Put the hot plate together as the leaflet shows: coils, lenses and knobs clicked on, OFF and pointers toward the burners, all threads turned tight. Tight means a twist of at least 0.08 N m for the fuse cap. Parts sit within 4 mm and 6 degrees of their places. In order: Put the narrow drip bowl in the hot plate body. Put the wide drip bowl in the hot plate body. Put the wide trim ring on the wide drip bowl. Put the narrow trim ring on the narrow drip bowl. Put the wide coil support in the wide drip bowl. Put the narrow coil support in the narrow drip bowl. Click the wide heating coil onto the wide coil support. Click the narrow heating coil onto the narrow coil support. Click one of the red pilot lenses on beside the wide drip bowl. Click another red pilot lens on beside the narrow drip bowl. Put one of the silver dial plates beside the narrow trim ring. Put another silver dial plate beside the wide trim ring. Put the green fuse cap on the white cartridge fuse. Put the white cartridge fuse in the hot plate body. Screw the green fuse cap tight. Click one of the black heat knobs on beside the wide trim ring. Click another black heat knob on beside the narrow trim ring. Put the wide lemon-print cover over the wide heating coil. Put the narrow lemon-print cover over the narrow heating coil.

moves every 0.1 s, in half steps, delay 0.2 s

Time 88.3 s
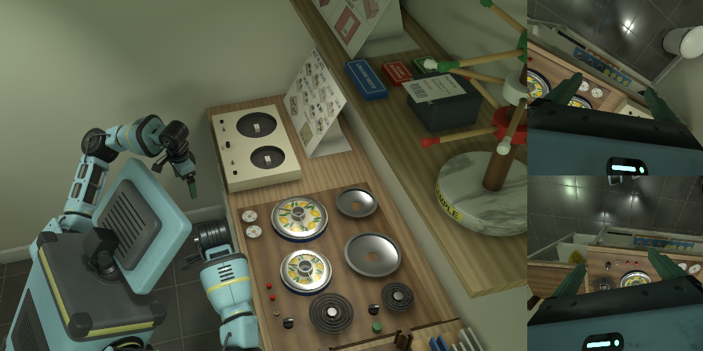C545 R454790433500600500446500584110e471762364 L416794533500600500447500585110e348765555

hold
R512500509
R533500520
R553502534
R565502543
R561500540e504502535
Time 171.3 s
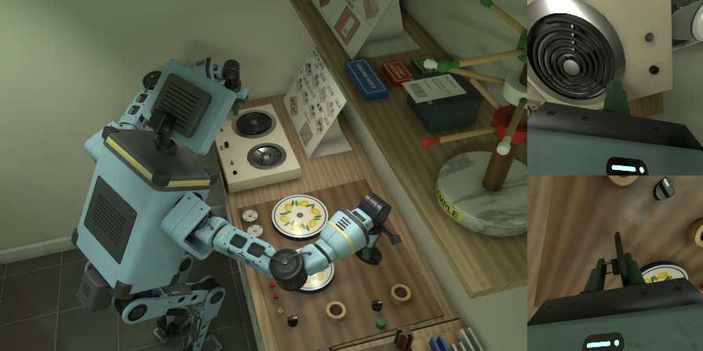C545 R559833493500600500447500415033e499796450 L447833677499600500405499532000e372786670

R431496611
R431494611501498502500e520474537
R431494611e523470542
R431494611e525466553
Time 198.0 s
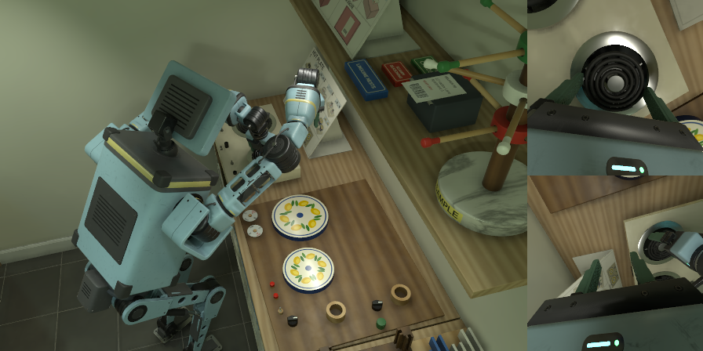C545 R522799608500600501403500476052e496767539 L479839617512598517583500445106e406780645

hold
L500500500500500500510
hold
hold
L500502500
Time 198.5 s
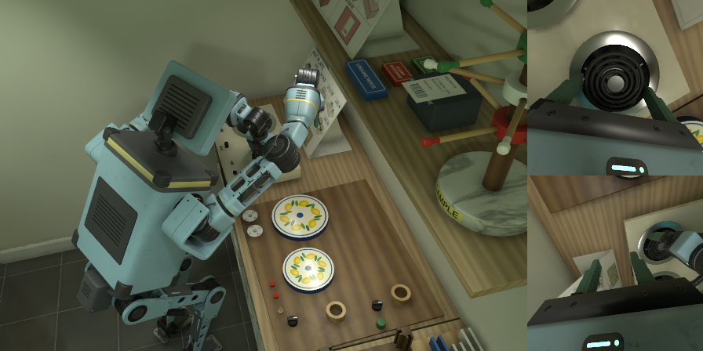C545 R522799608500600501403500476052e496767539 L479839617512598517583499445110e406780645

L500494500
L500482500
L500478500
hold
hold
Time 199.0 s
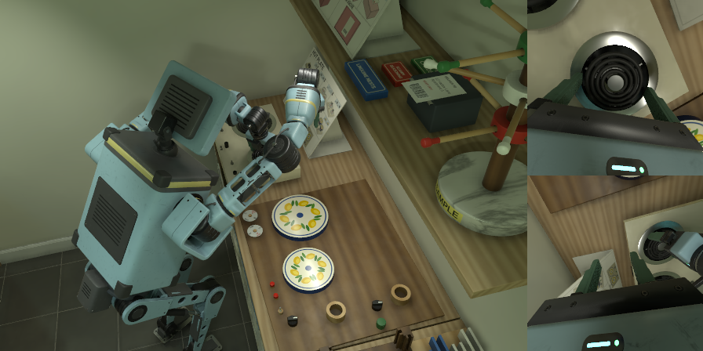C545 R522799608500600501403500476052e496767539 L479837617512598517583499445110e406779645

hold
L500500500500500500460
L500500500500500500460
L500500500500500500460
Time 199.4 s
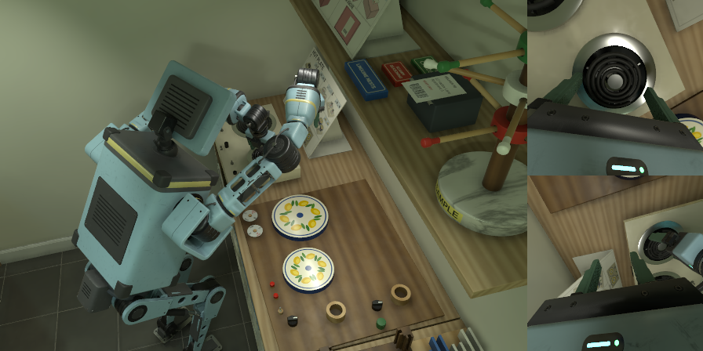C545 R522799608500600501403500476052e496767539 L479836617512598517583499445106e406779645

L500500500500500500460
L500500500500500500460
L500500500500500500460
L500500500500500500472
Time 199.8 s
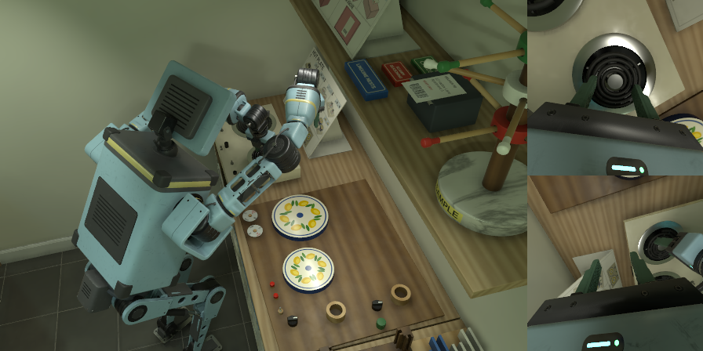C545 R522799608500600501403500476052e496767539 L479836617512598517583499445048e406779645

hold
hold
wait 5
L503502505
L511502514
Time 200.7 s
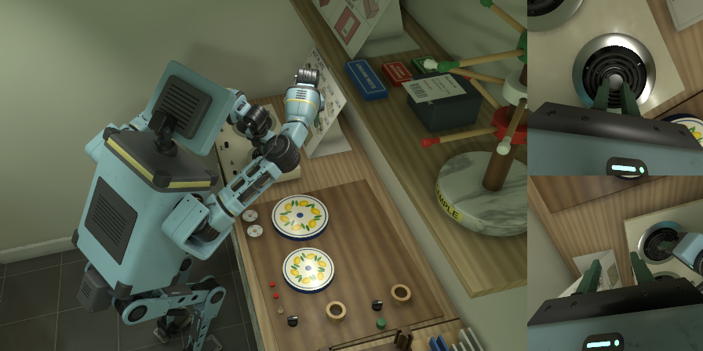C545 R522799608500600501403500476052e496767539 L479836617512598517583499445020e406779645

L512504516
L506508510
L501516502
L497526499
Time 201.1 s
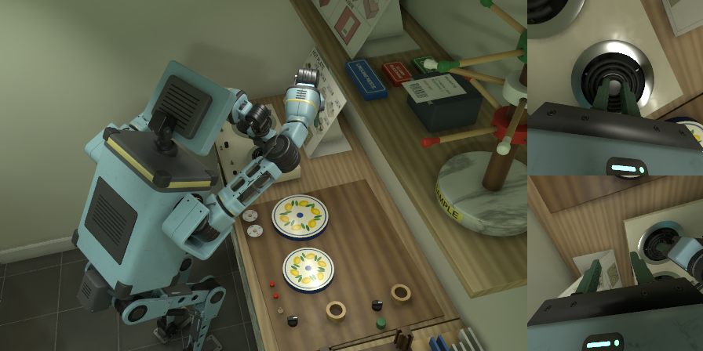C545 R522799608500600501403500476052e496767539 L481837620512598517583500445020e406780645

L497536499
L497546499
L496550498
L496550498
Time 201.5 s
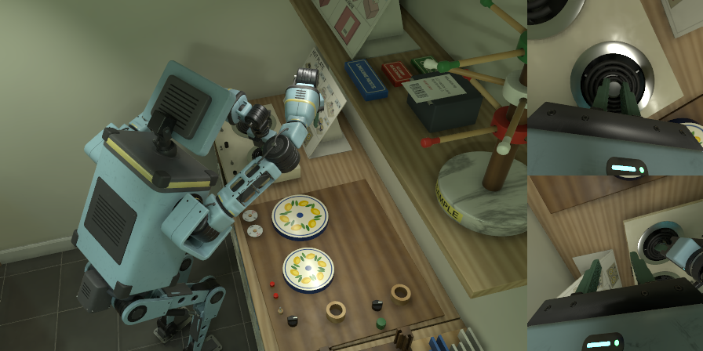C545 R521799608500600501403500476052e497767539 L481838620514597518583499445020e406780645

L496538498
L499518498
L499504498
L499496498
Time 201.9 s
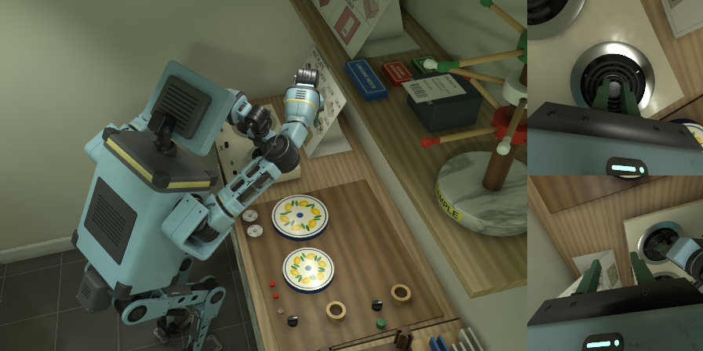C545 R522799608500600501403500476052e497767539 L481838620513598518583500445020e407780645

L499490498
hold
hold
hold
